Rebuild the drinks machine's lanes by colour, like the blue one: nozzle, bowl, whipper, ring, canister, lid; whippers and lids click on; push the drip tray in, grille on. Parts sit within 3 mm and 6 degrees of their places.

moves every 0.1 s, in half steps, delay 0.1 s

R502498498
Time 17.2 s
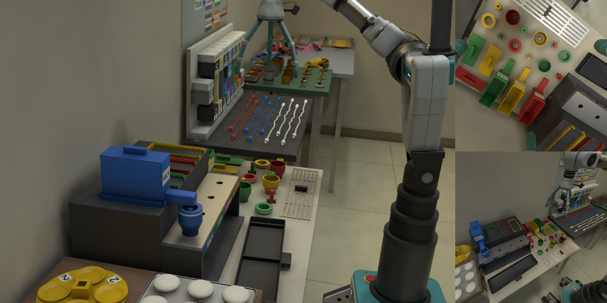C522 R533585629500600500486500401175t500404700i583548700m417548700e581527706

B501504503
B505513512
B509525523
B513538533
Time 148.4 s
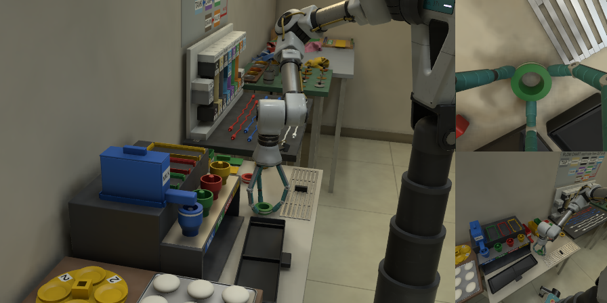C522 R534679591500600500524500403047t500470698i526515699m473515699e557560665

R504386497
R499368494500498500500e508438531
R498364490e505438526
R487366476e489440508
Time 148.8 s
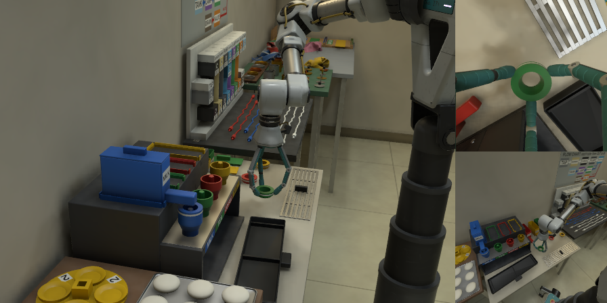C522 R533663590500600500524500403047t500470698i526515699m473515699e558552670

R478372459
R465386435502498498500i475487492
R453404415
R442424401
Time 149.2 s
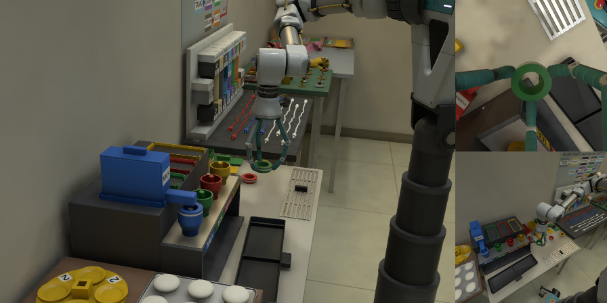C522 R529640583500600500525500403047t500470698i526515699m473515699e551543666

R436442390500498500500
R431454387
R431460383
R431462383500498500500
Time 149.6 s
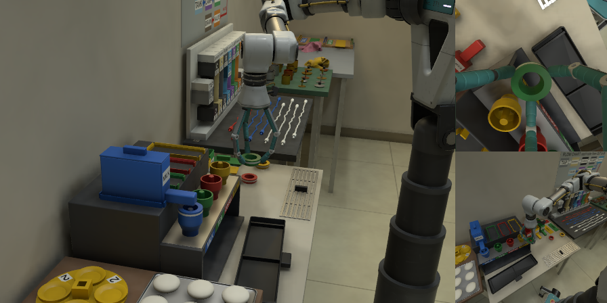C522 R519631568500600500526500403047t500470698i526516699m473515699e542541655

R433464383e442486391
R431464383500498502500e448482388
R431464383498498502500
R431468383i476485492m525487492
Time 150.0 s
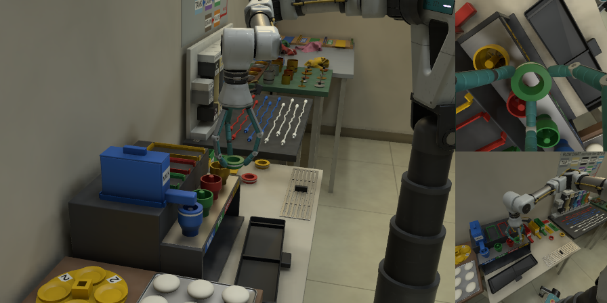C522 R507626549501600500527500404047t500470698i526516699m473515699e531539636

R431476383
R434498389
R441518397500498502500
R459538426
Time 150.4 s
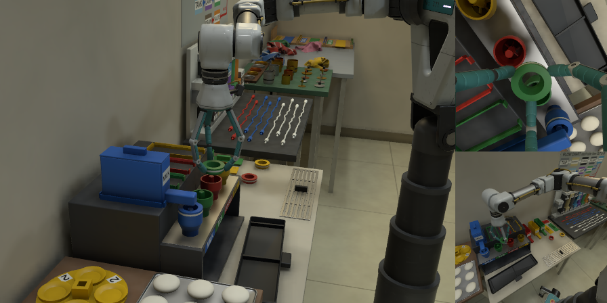C522 R495622530501600500528500404047t500470698i526515699m474516699e525538616

R477546456
R490536481
hold
R500506498
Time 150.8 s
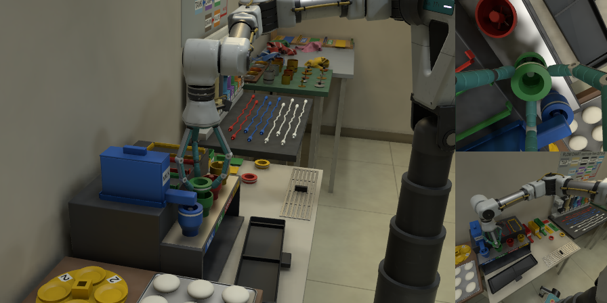C522 R489629520501600500528500404047t500470698i526515699m474516699e524542604

hold
hold
Ri475487492m525487492
R506498501
R509500504
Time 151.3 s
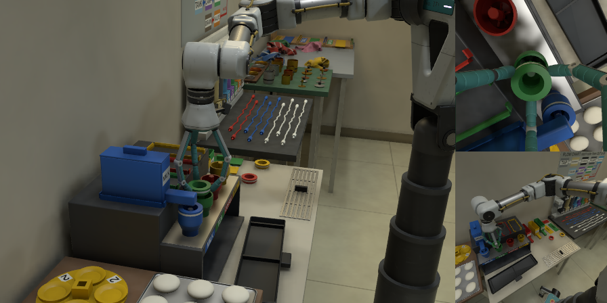C522 R489630520500600500528500404047t500471698i526515699m474516699e524543604

R510500508
R510502508500498500500e500496510
R507504505
R506506501
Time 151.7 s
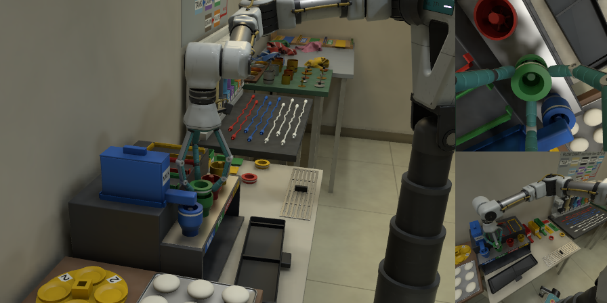C522 R490630522500600500529500404047t500471698i526516699m474516699e524543606

R504510499
R504510497
R502510498
R502508498
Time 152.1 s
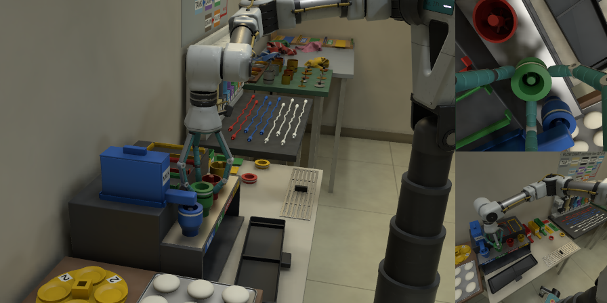C522 R490632522500600500529500404047t500471698i526516699m474516699e525543606

R502508500
R504508499
hold
hold
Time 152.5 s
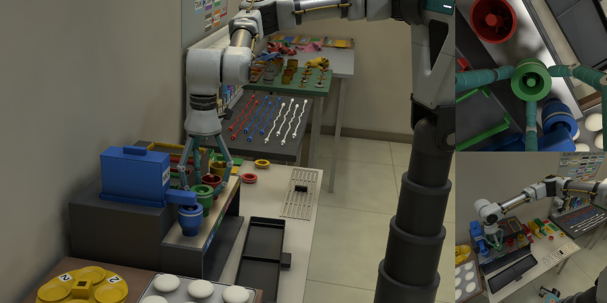C522 R490634522500600500529500404047t500470698i526516699m474516699e525544606

Rt500513497i479487493m521489493
Rt500505499i491495498m509495498
Rt500499500i500501500m499500500
Ri501501500m499501500
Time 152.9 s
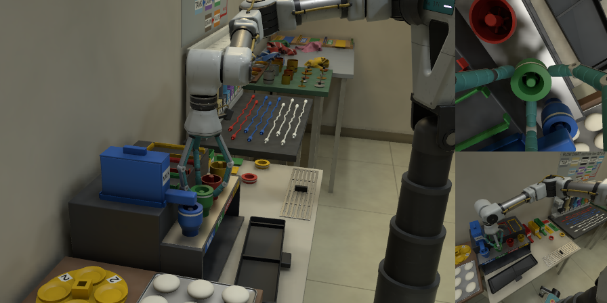C522 R490634522500600500529500404049t500469698i526516699m473516699e525544606

Rt500499500i501501500m499501500
R502500498t500498500i502501500m499501500
Rt500495500i504502500m496502500
Rt500494500i505502500m495503500
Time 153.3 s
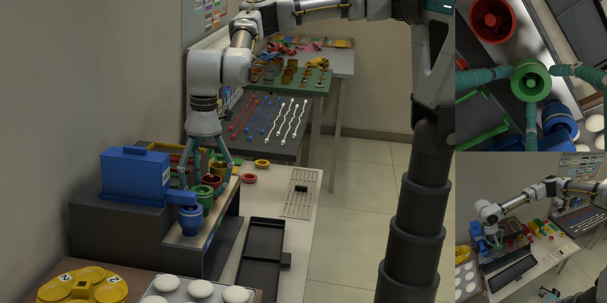C522 R490634522500600500529500404054t500467698i529518699m471517699e525544606

Rt500496501
Rt500498501m498501501
R502496500t500499501
R502478500i501500500
R503456504
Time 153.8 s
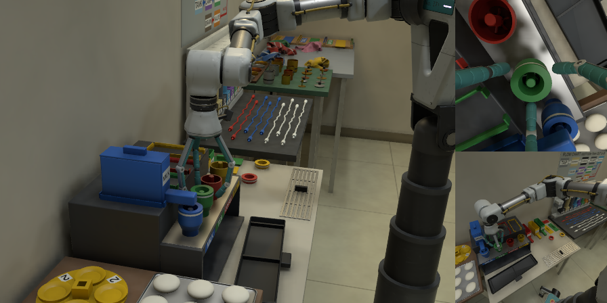C522 R490634522500600500529500404064t500462699i533519699m466520700e525544606

R508432523500502500500
R518420550
R528436584e508464594
R533462610e518474615
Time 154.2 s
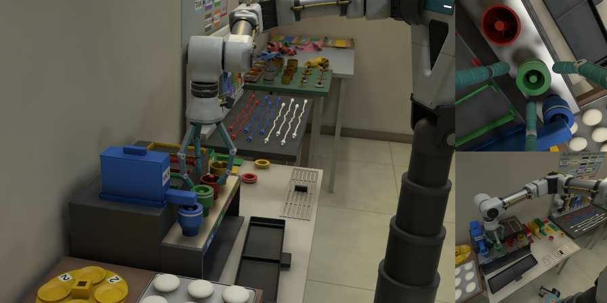C522 R491626525500600500529500404064t500461700i533519699m467520700e524540610

R538492625e528490625
R539510629e536498623
R539522629
R539526629502502500500
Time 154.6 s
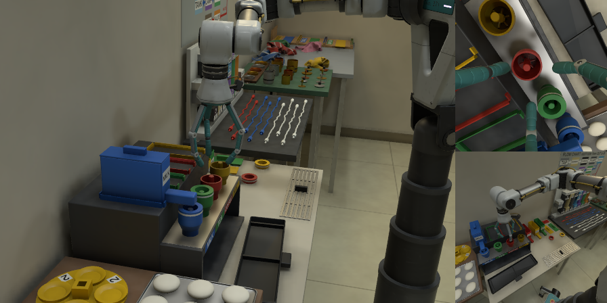C522 R496622544500600499528500404064t500461700i533519699m467520700e528537630

R541528629
R541528629
R541526629500502498500
R539526629
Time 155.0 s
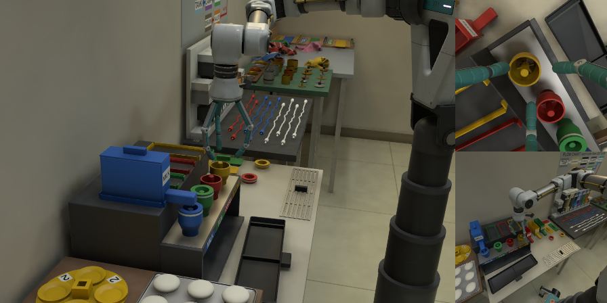C522 R503627566500600500528500404064t500461700i533519699m467520700e538538650

R539528631e583494602
R539526629502502500500
R539526629
R541526629
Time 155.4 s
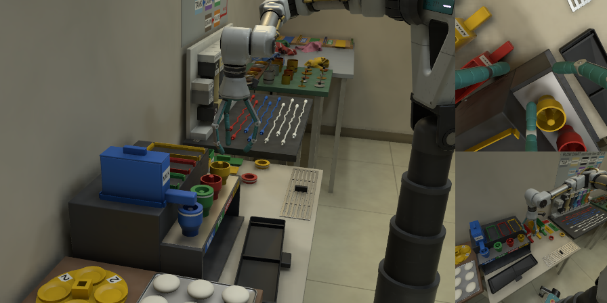C522 R510632591500600499527499404064t500461700i533519699m467520700e555538671

R539528629
R539526629500502500500
R539528629
R539530629
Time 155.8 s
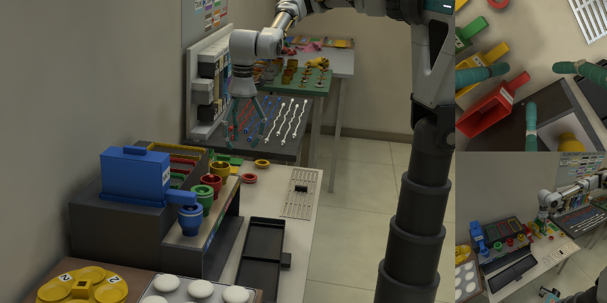C522 R515636610500600500526500403064t500461700i533519699m467520700e567537680

R538540625
R535554618
R532576602502502500500
R526594583
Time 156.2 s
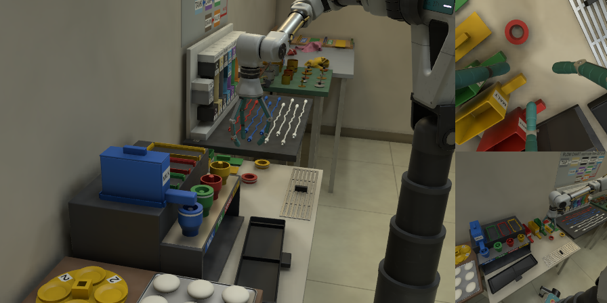C522 R522645633500600499525499403064t500461700i533519699m467520700e585535690

R520610559
R513618536500502502500
R507606517e468528484
R505586507e466524482
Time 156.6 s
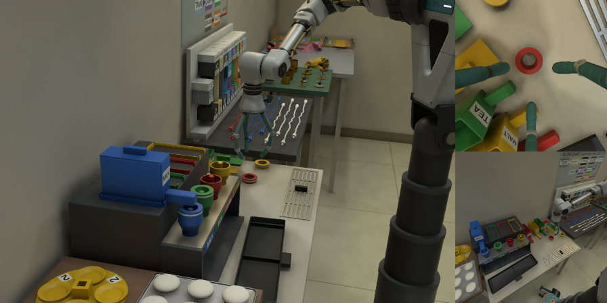C522 R525661642501600500525499403064t500461700i533519699m467520700e585537689

R502554502
hold
hold
hold
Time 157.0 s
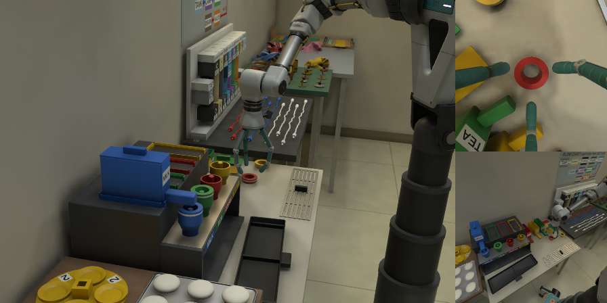C522 R525672644500600499524499403064t500461700i533519699m467520700e580540687

R504498497
hold
R502502498
R502510498
R502522498
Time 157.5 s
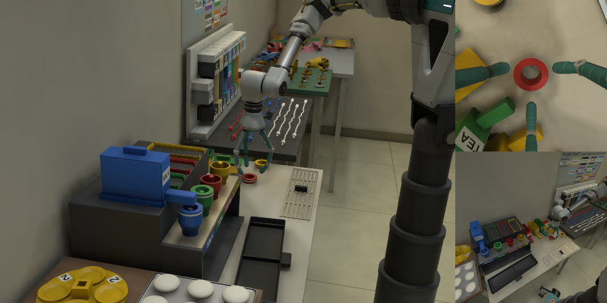C522 R525673643500600500524500403064t500461700i533519699m467520700e580540687

R501530496
R502530498
R502526498
R502520498
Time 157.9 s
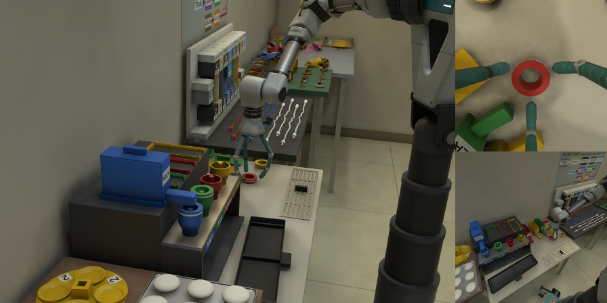C522 R525679643500600500524500403064t500461700i533519699m467520700e578543685

R502512498
hold
hold
hold
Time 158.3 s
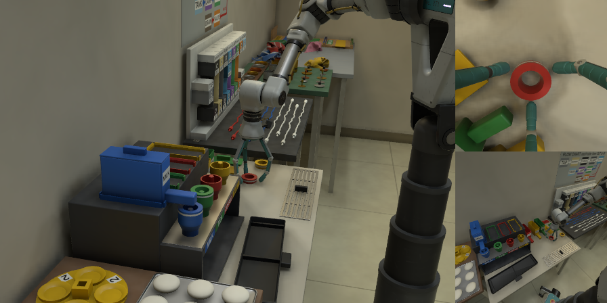C522 R525680643500600499524499403064t500461700i533519699m467520700e577544685

Rt500502500i499499501m502499500
Rt500507500i494497500m506496500
Ri495497500m505497500
Rt500506499i493496499m507496499
Rt500501500i499499500m501499500
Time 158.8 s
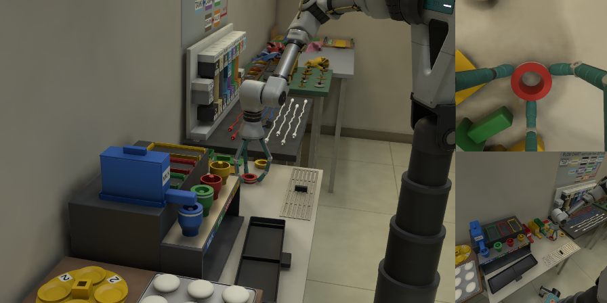C522 R525680643500600500524499403052t500468699i528517699m472516700e577544685

Rm504497500
Rt500507499i491495498m509495498
Rt500516496i482489495m518490495
Rt500521494i474486492m524487492
Ri475485492m523486492
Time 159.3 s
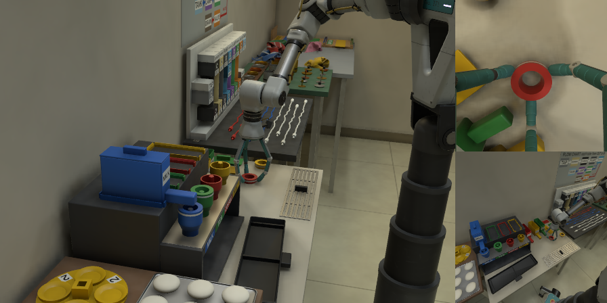C522 R525680643500600500524499403048t500469699i527516699m474515699e577544685

Rt500518495
Rm523485492
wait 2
R502472498
R501446494
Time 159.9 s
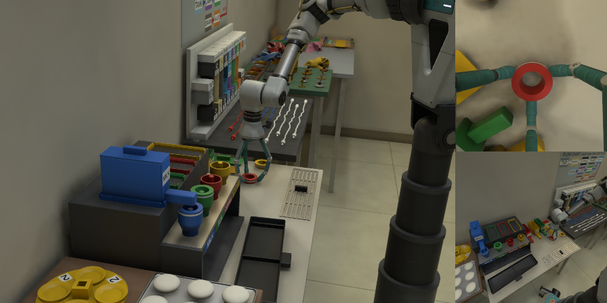C522 R525680643500600500524500403047t500471698i527517699m475515699e577544685

R496414478
R492396459
R485392434500498500500
R477398413i476483492m524486492
